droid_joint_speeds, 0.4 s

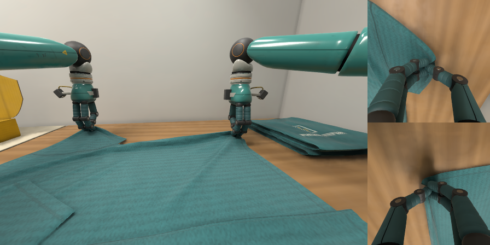R joints 90 44 -49 74 74 -102 -139, 596 -171 45, -4 -1 -100, -100 -5 4, 0, tips 0 -3 142, 12 6 144, -12 6 144. L joints 86 52 -40 58 -112 101 26, 636 332 48, -2 0 -100, 99 13 -2, 0, tips 0 4 142, 12 -7 145, -12 -7 145. Torso joints 406. Base. Head 0 15. Camera 192 0 183, 97 0 -26, 0 -100 0

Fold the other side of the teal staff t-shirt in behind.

[0.01, 0.00, 0.00, 0.01, 0.01, -0.01, 0.01, 1.00, 0.000, 0.000, 0.000, 0.000, 0.000, 0.000, 0.000, 0.000, 0.000, 0.01, 0.00, 0.00, -0.01, 0.00, 0.01, -0.01, 1.00, 0.000, 0.000, 0.000, 0.000, 0.000, 0.000, 0.000, 0.000, 0.000, 0.000, 0.000, 0.000, 0.000, 0.00, 0.00]
